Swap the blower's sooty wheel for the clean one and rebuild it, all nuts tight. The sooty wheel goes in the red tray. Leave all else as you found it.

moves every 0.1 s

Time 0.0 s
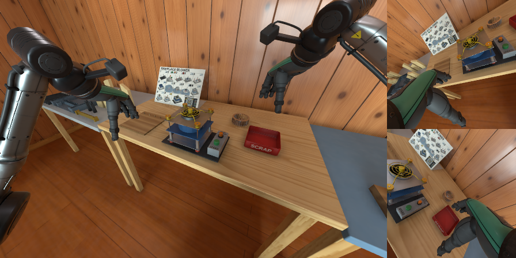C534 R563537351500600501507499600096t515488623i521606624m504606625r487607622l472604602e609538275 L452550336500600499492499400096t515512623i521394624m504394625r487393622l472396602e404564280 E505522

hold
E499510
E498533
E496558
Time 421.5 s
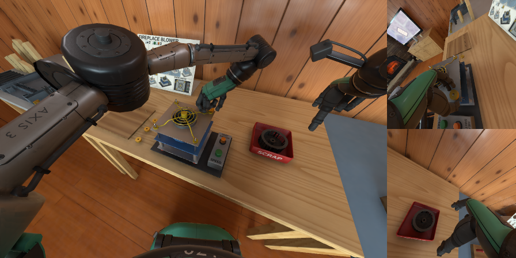C549 R591562323500600500561500579096t515488623i523606624m506606626r490540566l478539560e632528240 L519579349500600500600500499033t515477624i524429625m506429625r490460566l479461560e475521303 E504541

Lt500497500i500503500m500504500
Lt500495500i500505500m500505500
L500500500500501500500m500505500
Lt500496500i500505500m500505500
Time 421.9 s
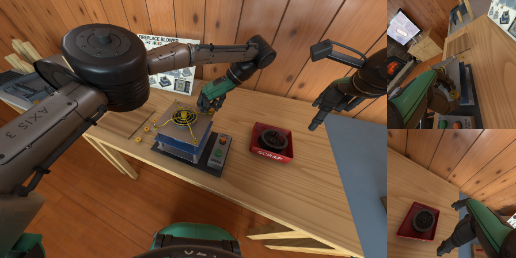C549 R591562323500600500561500579096t515488623i523606624m506606626r490540566l478539560e632528240 L519579349500600500600500498025t515473624i524434625m506434625r490460566l479461560e474521303 E504541

L500499500500501500500t500496500i500505500m500505500
L500499500500503500500t500501500i500505500m500505500
L500500500500510500500t500498500i500501500m500501500
L500500500500518500500t501492498i499503499m500503498r500500499l500500499e484500505
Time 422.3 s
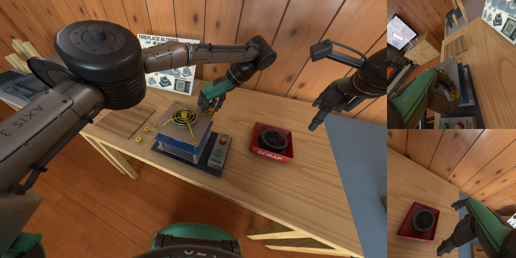C549 R591562323500600500561500579096t515488623i523606624m506606626r490540566l478539560e632528240 L519579349500600500599500488021t515473625i524436626m506437626r490460566l479461560e473521304 E504541

L500500500500534501500t501485496i499506498m500506497r500500497l501500497e473503509
L500500501500549501500t501482495i499509497m500508496
L500499501501555500500t501484495r500500497
L500499500501556500500t501483495i498510497m500509497r500500497l501500497
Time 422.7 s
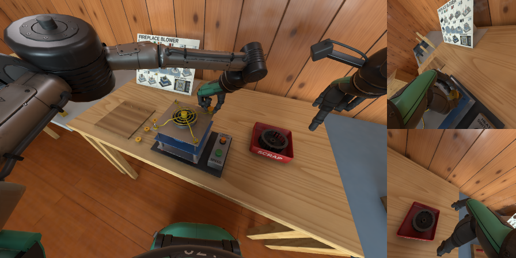C549 R591562323500600500561500579096t515488623i523606624m506606626r490540566l478539560e632528240 L519579349500600500567500426018t515471624i524437625m506438625r490460563l479461557e458519307 E504541

L500499501500557500500t502483495i498509497m500508497
L500499501500557500500r500500497
L500499500500557500500r500500497l500500498e449501494
L500499500500556500500
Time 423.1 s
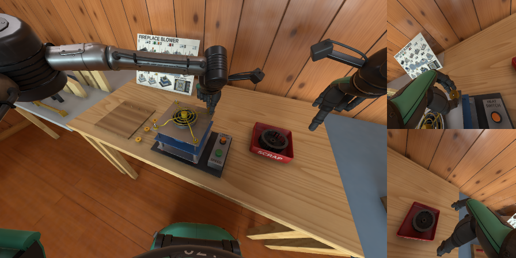C549 R591562323500600500561500579096t515488623i523606624m506606626r490540566l478539560e632528240 L519579349500600499498499400018t515471624i523437625m506439625r491460560l479461554e436518306 E504541

L500499500501553500500e460508491
L500499500501550499500r499499498l500499498
L500499501500548499500
L499499501500545500500
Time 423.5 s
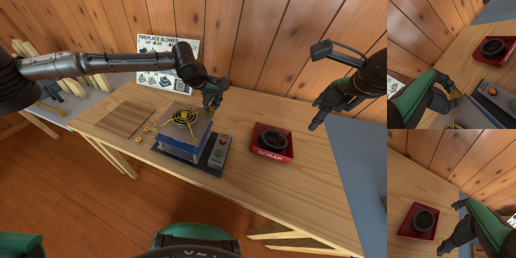C549 R591562323500600500561500579096t515488623i523606624m506606626r490540566l478539560e632528240 L519579349499600500429500429018t515471624i524437625m506439625r490460557l479460552e422522302 E504541

L499499501500543500500
L499499501499543500500t500483495i499510497r500498499l500499499e505516503
L500499501499544500500
L500500501499547500500e526516509
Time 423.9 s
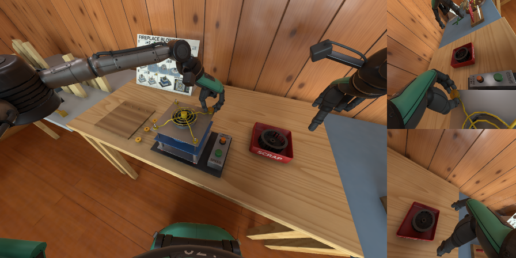C549 R591562323500600500562500579096t515488623i523606624m506606626r490540566l478539560e632528240 L519579349499600501400499496018t516470624i524436625m506439625r490458556l478459551e424530304 E504541

L499500501499551500500
L499500501499555501500
L499500500499557501500
L500501499499551501500t499486496i498512497r500499500l500499500
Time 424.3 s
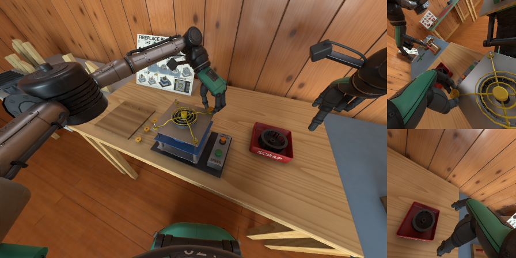C549 R591562323500600500562500579096t515488623i523606624m506606626r490540566l478539560e632528240 L519579349501600501422500562017t516469624i525435626m506438625r490458556l478459551e444534308 E504541

L499501499499540501500
L499500500499532502500
L499501500499530502500
L498501499499522502500
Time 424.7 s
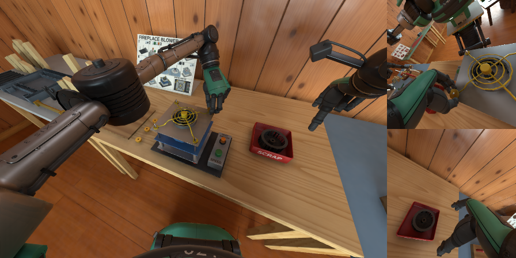C549 R591562323500600500561500579096t515488623i523606624m506606626r490540566l478539560e632528241 L520579350501600500464500593017t515469624i525435626m506438625r490457556l478458551e469532306 E504541

L498500499500510501500
L498500500500502501500
hold
hold
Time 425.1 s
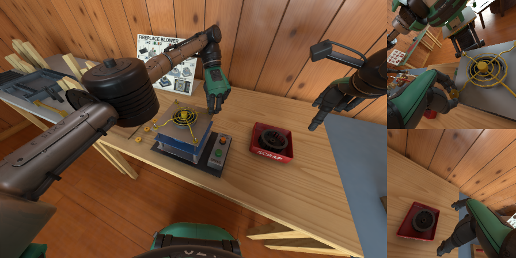C549 R591562323500600500561500579096t515488623i523606624m506606626r490540566l478539560e632528240 L519579349501600500473500596018t514470624i525436626m506438625r490457556l478458551e474531304 E504541

L499501500m500508497
Lt501493498i499505499m500504499
Lt500501500i500499500m500499500
L499500500499498500500
L499501500499496500500t500502500i500498500m500499500
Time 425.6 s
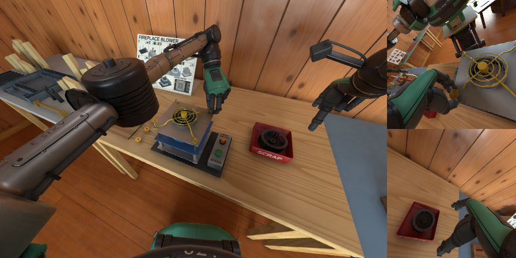C549 R591562323500600500561500579096t515488623i523606624m506606626r490540566l478539560e632528240 L519579349501600500471500596021t514471624i525434626m506436626r490457556l478458551e474531304 E504541

L499501500500491501500t500502500i500498500m500498500
L499500500500483501500t500503500i500497500m500497500e464501510
L499499500499470499500t501505500i499494499m500493499r500500503l500501501
L499499499499458499500i499496499m500494499r500501504l501502505
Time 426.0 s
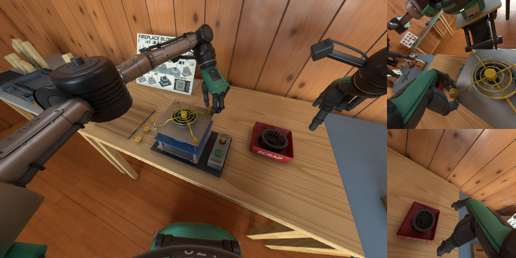C549 R591562323500600500561500579096t515488623i523606624m506606626r490540566l478539560e632528240 L519579349500600501441499581030t514475624i524430626m506430625r490457557l478459551e459532307 E504541

L500499499499450499500m500496500r500504505l500502504e431505501
L500498499499446498500m501500500r500502505l501502506
L500498498499445498500i500501500r500500504
L500499498499446498500m500501500r500499503l501501504e452489489
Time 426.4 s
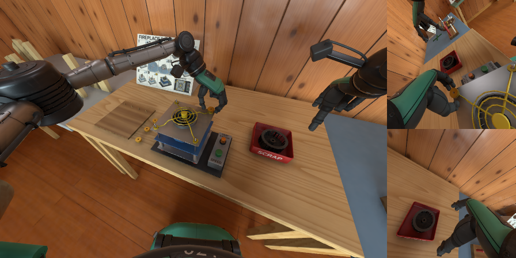C549 R591562323500600500561500579096t515488623i523606624m506606626r490540566l478539560e632528240 L519579349499600501401498516033t515477624i524429625m507429625r490459564l479461558e433533306 E504541

L501498498499450498500r500500502
L501498498499454498500r500500502l500500501
L501500498500457498500r500501501e487474493
L501500499500458499500
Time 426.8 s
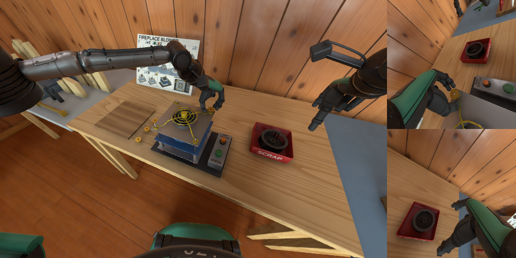C549 R591562323500600500562500579096t515488623i523606624m506606626r490540566l478539560e632528240 L519579349500600500413500450033t515477624i524429625m506429625r490460566l479461559e422524302 E504541

L501499499500458499500e504483499
L501499499500457499500
L501500499499452499500
L501500500499447500500e534488508
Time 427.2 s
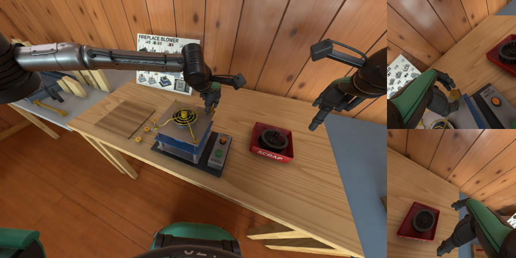C549 R591562323500600500561500579096t515488623i523606624m506606626r490540566l478539560e632528240 L519579349501600499464499407033t515477624i524429625m506429625r490460566l479461559e426517303 E504541

L501499500500444501500
L501499500500443501500e551495508
L501500500500443500500
L500500499499443500500e554505503
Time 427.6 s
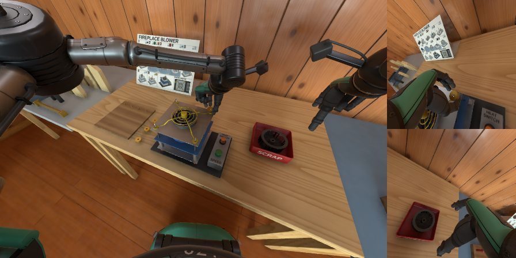C549 R591562323500600500562500579096t515488623i523606624m506606626r490540566l478539560e632528240 L519579349502600500546500411033t515477624i524429625m506429625r490460566l479461559e445516306 E504541

L500501498498443501500
L500500498499443501500
L500501498499443500500
L500501498498447500500e546508490
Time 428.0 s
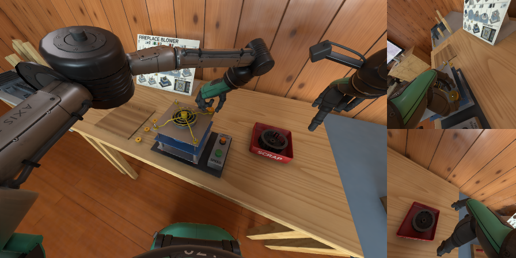C549 R591562323500600500562500579096t515488623i523606624m506606626r490540566l478539560e632528240 L519579350501600501594499465033t515477624i524429625m506429625r490460566l479461559e466522306 E504541

L500501498498467500500
L501498499500488500500
hold
hold
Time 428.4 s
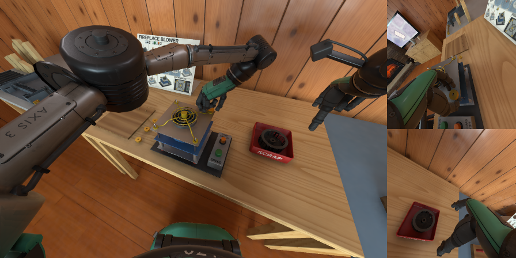C549 R591562323500600500561500579096t515488623i523606624m506606626r490540566l478539560e632528240 L520579349501600500600499495033t515477624i524429625m506429625r490460566l479461559e474522303 E504541

Lt500497500i500502500m500502500
Lt500495500i500504500m500505500
Li500504500
L500500500500501500500t500496500i500504500m500505500
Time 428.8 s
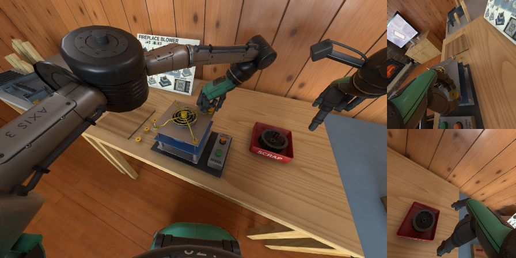C549 R591562323500600500561500579096t515488623i523606624m506606626r490540566l478539560e632528240 L520579349501600500600499494024t515472624i524433625m506434625r490460566l479461559e474522303 E504541

L499500500500502500500t500496500i500504500m500505500
L499499500500503500500t500496500i500504500m500505500
L500499499500509501500t500501500i500504500m500499500
L500500499500518501500i500505500e486499504
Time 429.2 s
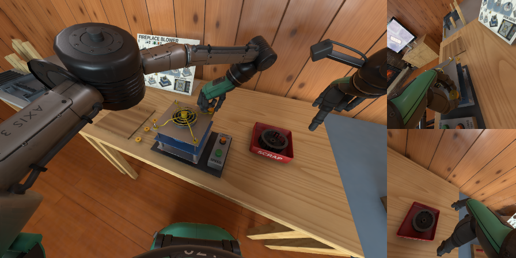C549 R591562323500600500561500579096t515488623i523606624m506606626r490540566l478539560e632528240 L519579349500600500599500484021t516473625i524437626m506435626r490460566l479461559e472521304 E504541

L500500500500534500500t500494499i499501500m500503499e471499508
L500500501500549500500t500486497i499504499m500508498r500499498l500499498
L500499500501557500500t501481495i498506497m500509497r500500497l501500497e453484505
L499499500501558500500t501481494i499508497m500509497r500500497l501499497
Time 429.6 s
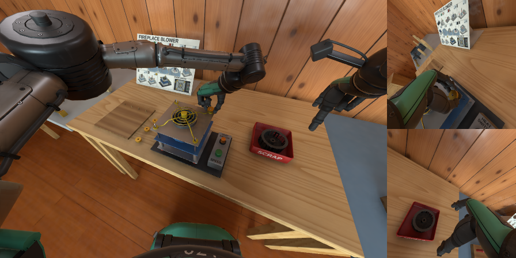C549 R591562323500600500561500579096t515488623i523606624m506606626r490540566l478539560e632528240 L520579349500600500562500422019t516471625i523437625m506437625r490460563l479461557e457518307 E504541

L499499500500558500500t501479493i499508497m500509496r500500497l501499497
L499499500500557501500t501478493i499509497m500510496r500500497
L499499501500557500500t500479493r500500497l500500498
L499499501500557500500r500500497l500500498e451506491
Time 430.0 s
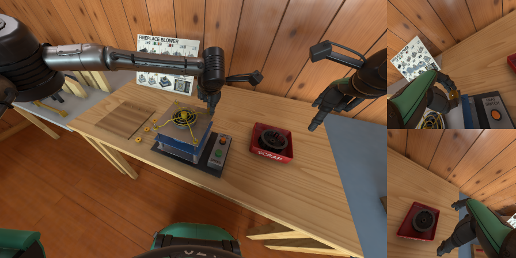C549 R591562323500600500561500579096t515488623i523606624m506606626r490540566l478539560e632528240 L520579349499600499492499400018t516470625i524438625m507437625r490460560l479460555e435518305 E504541

L498499501501554499500
L499499502501550499500r500499498l500499498
L499499502500546499500
L499499503500544499500
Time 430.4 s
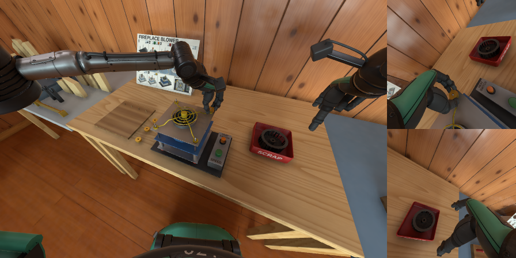C549 R591562323500600500561500579096t515488623i523606624m506606626r490540566l478539560e632528240 L520579348499600500420499440018t516470624i524438625m507437625r491459558l479459552e422522303 E504541

L499499503500543500500r499499499l500499499
L499499503500543500500e508516504
L499499503499545500500
L500499503499548500500t498480493r500499499
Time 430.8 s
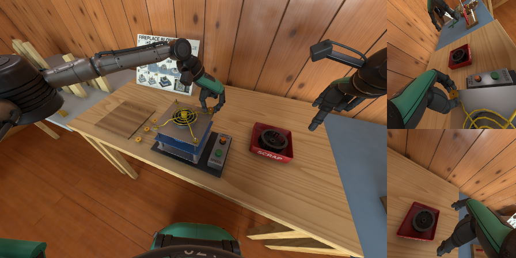C549 R591562323500600500562500579096t515488623i523606624m506606626r490540566l478539560e632528240 L519579349499600501400499494018t517470624i524437625m507437625r490458557l478458551e425530304 E504541

L500500503499553500500e544513511
L500500503499556500500
L501500503499556500500
L501500501499547500500
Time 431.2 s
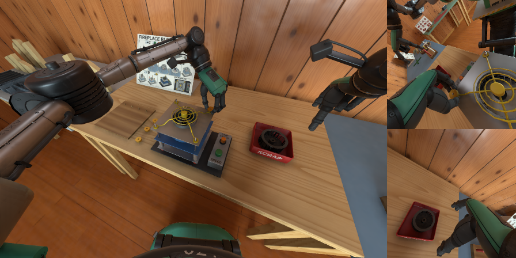C549 R591562323500600500561500579096t515488623i523606624m506606626r490540566l478539560e632528241 L519579349501600500433500575018t517469624i524437625m507436626r490458556l478458551e448534308 E504541

L501500500499525501500
L501500501499507501500t496482494m499512495r500499499
hold
hold
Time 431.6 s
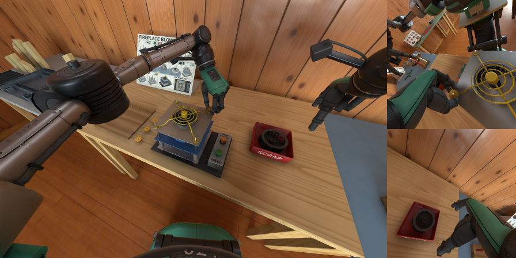C549 R591562323500600500561500579096t515488623i523606624m506606626r490540566l478539560e632528240 L519579349501600500444501583018t517469624i524437625m507436626r490457556l478458551e457533308 E504541

Lt498489497i499506498m500507497
Lt500498500i500501500m500501500
Lt501501500i500499500m500499500
Lt500501500i500498500m500499500
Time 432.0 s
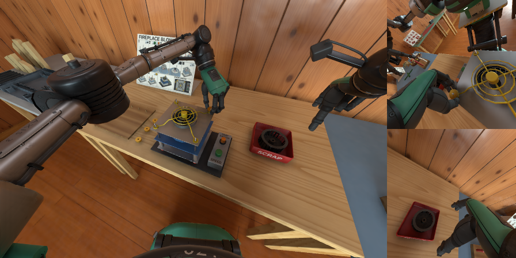C549 R591562323500600500561500579096t515488623i523606624m506606626r490540566l478539560e632528240 L519579349501600500444500583021t518471625i525435626m507434626r490457556l478458551e457533308 E504541

Lt500502500i500498500m500498500
L500499500t499502500i500498500m500498500
L500493499500499500500t499507500i499493500m500493500r500501502l500501502
L500486499500498500500t498509500i499491500m500492500r500500504l501502503
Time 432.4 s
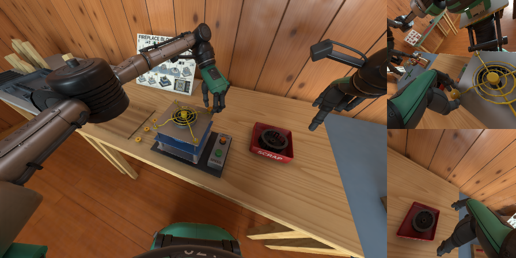C549 R591562323500600500561500579096t515488623i523606624m506606626r490540566l478539560e632528240 L519578349500600500444500583027t517474625i525432625m507431626r490457556l478458551e457533308 E504541

L499478499500496500500t498507500i499494500r500501504l501502506e495487501
L497473500500494500500r500502507l500500504
L484472501500487500500m500500499l500500503
L469475503499480500500r500501504l500500502
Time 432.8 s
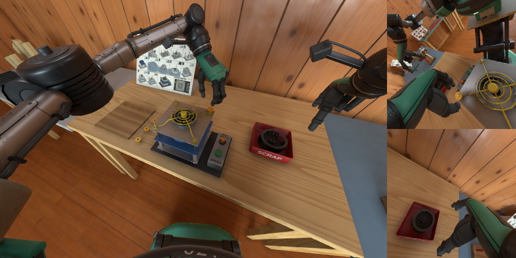C549 R591562323500600500562500579096t515488623i523606624m506606626r490540566l478539560e631528240 L515566350500600500432500573040t515481625i524426626m507426625r490460564l478460557e450528308 E504541

L455483504499475499500r500500502e435496494
L448491505500472499500l500500501
L446496504500471499500r500500501l500500501
L446498504499471500500
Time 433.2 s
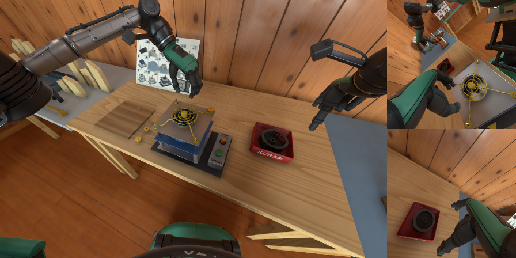C549 R591562323500600500561500579096t515488623i523606624m506606626r490540566l478539560e632528240 L493562351500600500408500539040t515481625i524426626m507426625r490460566l478460559e423527303 E504541

L446499505499471500500e447500473
L446500505500471499500l501501501e451498470
L446500504500472499500e455500466
L445502504499472500500e462503467
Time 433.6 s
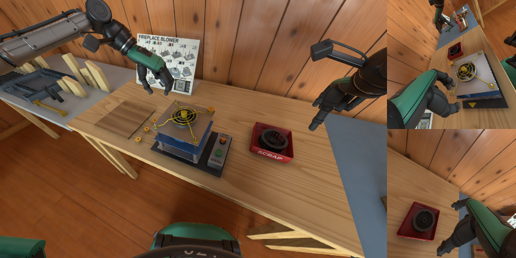C549 R591562323500600500561500579096t515488623i523606624m506606626r490540566l478539560e632528240 L470563353501600500400501497040t515481625i524426626m507426625r490460566l479461560e401527290 E504541

L447506505499472500500e467502466
L450515505500474500500
L458527504500478500500
L468539503500484500500
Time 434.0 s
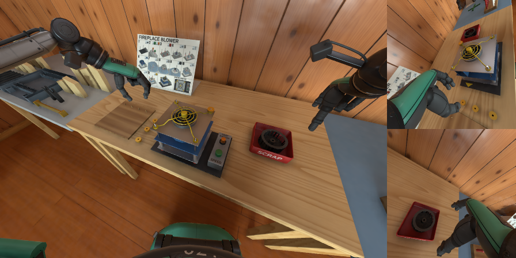C549 R591562323500600500561500579096t515488623i523606624m506606626r490540566l478539560e632528240 L452569355501600500407501464040t515481625i524426626m507426625r490460566l479461560e389530276 E504541

L482545502500491501500
L494547501
L499545501500499500500
L500541500e501507501
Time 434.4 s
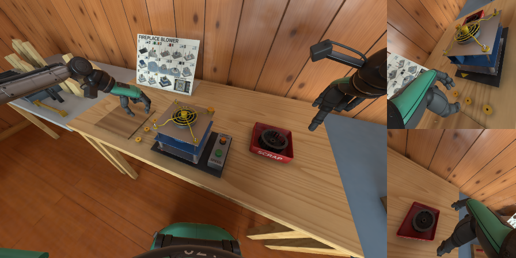C549 R591562323500600500561500579096t515488623i523606624m506606626r490540566l478539560e632528240 L447591355500600499410500456040t515481625i524426626m507426625r490460566l479461560e387535273 E504541

L500535500
L500530500
L500526500
L501521500
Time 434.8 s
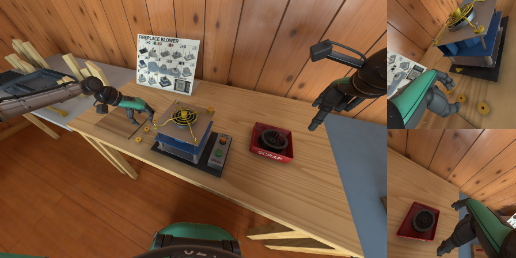C549 R591562323500600500561500579096t515488623i523606624m506606626r490540566l478539560e632528240 L447604355501600499410500456040t515481625i524426626m507426625r490460566l479461560e388538274 E504541

L501516500
L500511499
L499505500
hold
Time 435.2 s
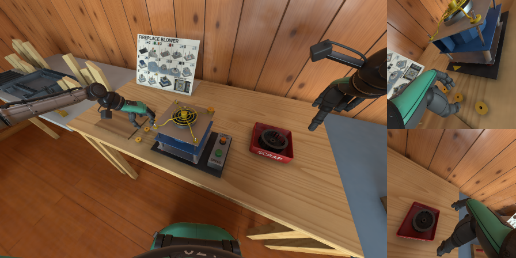C549 R591562323500600500561500579096t515488623i523606624m506606626r490540566l478539560e632528240 L447608355501600500410500456040t515481625i524426626m507426625r490460566l479461560e388540275 E504541

L500500500
hold
L500501500
L500506500
L499511500
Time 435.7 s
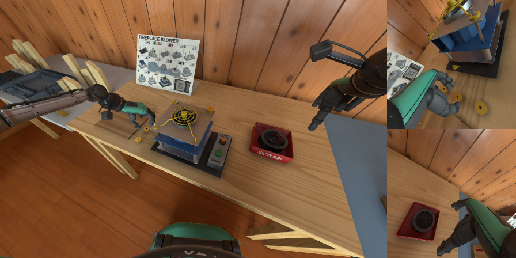C549 R591562323500600500561500579096t515488623i523606624m506606626r490540566l478539560e632528240 L447610355501600499410500456040t515481625i524426626m507426625r490460566l479461560e388541275 E504541

L499514500501501501500
L500514501
L500511500500500500500
L500507500
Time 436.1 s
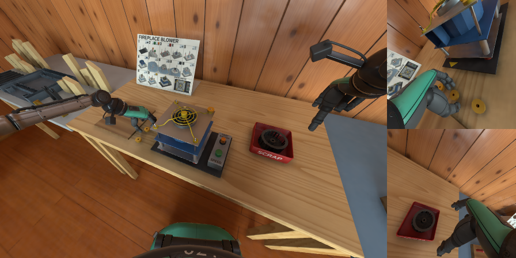C549 R591562323500600500561500579096t515488623i523606624m506606626r490540566l478539560e632528240 L447615355500600500410500457040t515481625i524426626m507426625r490460566l479461560e389543276 E504541

hold
L500501500
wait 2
Lt500496500i500503500m500502500
Lt500494500i500505500m500505500
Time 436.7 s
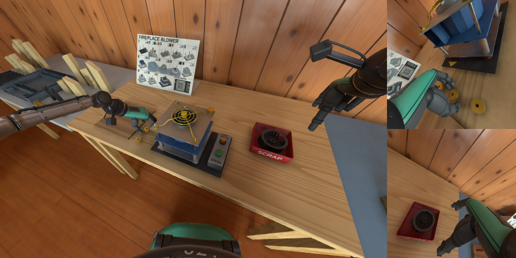C549 R591562323500600500561500579096t515488623i523606624m506606626r490540566l478539560e632528240 L447616356500600500410500456039t515480625i524426626m507426625r490460566l479461560e390543276 E504541

Li500505500
Lt500495500i500506500m500505500
Lt500495500i500506500m500505500
Lt500495500i500506500m500505500
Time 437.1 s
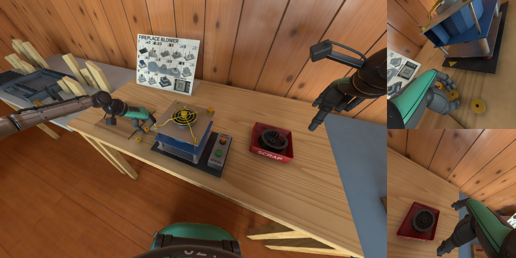C549 R591562323500600500561500579096t515488623i523606624m506606626r490540566l478539560e632528240 L447616356500600500410500456027t515474625i524433626m507432625r490460566l479461560e390543276 E504541

Lt499495500i500506500m500505500
Lt499500500i500506500m500502500
Lt500497499i500502499
L500499500t501492498i499502499m499503499r500500499l500500499
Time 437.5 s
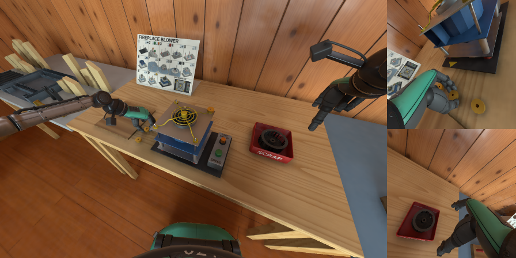C549 R591562323500600500561500579096t515488623i523606624m506606626r490540566l478539560e632528240 L447616356500600500410500456021t515473625i524438626m507435625r490460566l479461560e389543276 E504541

L500496500t502486496i499503498m499505498r500500497l500500497
L500492500t502486496i499505498l501500497
L500489500i499507498m500507497r500500497
L500489500t501488497r500500497l501499497
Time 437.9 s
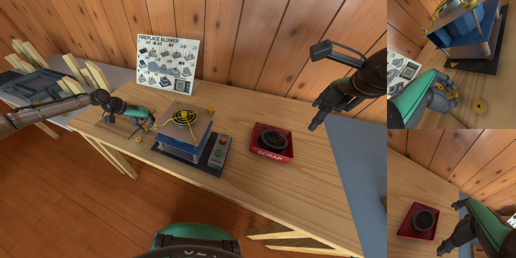C549 R591562323500600500561500579096t515488623i523606624m506606626r490540566l478539560e632528240 L447614356500600500410500456018t516470624i524437625m506435625r490460563l479461557e389542275 E504541

L500493500
Lt500488497r500500497l500500498
Lr500500497l500500498
hold
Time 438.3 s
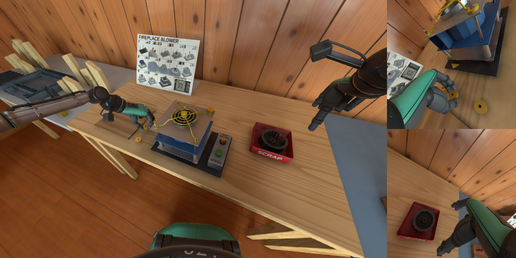C549 R591562323500600500561500579096t515488623i523606624m506606626r490540566l478539560e632528240 L447612356500600500410500456018t516470624i524438625m506436625r491460560l479460554e389542275 E504541

L500498499
L500493499r499499498l500499498
L500486500e498492499
L500478500
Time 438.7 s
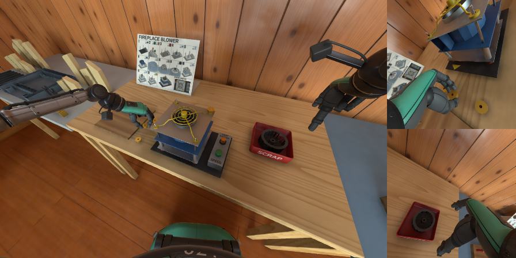C549 R591562323500600500561500579096t515488623i523606624m506606626r490540566l478539560e632528240 L447609356500600500410500456018t515470624i524438625m506436625r490459557l479459552e388540275 E504541

L500472500r500499499l500499499
L500465499
L500458499
L500452499r500498499
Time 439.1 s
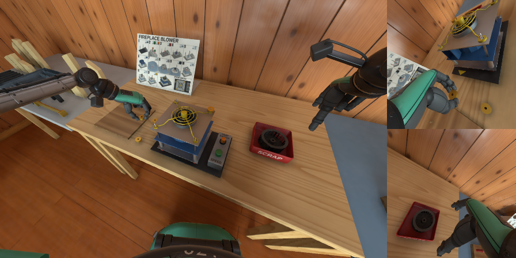C549 R591562323500600500561500579096t515488623i523606624m506606626r490540566l478539560e632528240 L447594355500600500410500456018t515470624i524438625m506436625r490458556l478458551e387536273 E504541

L500449499500499500500
L503448497500492500500e496484494
L506450493499482500500
L510460489499471499500
